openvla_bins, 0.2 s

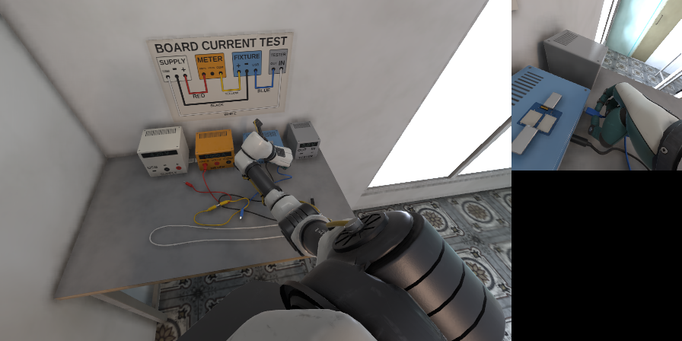R 96 -35 898, -4 37 93, 99 -10 8, 2, tips 19 34 107, 19 57 108, 7 45 63, -10 43 56, -22 42 50. Base. Head -40 49. Camera 685, 0 -66 -75

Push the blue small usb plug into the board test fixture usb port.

128 127 129 128 128 128 1 128 129 127 128 127 128 128 128 128 128 128 128 128 128 129 128 128 128 128 128
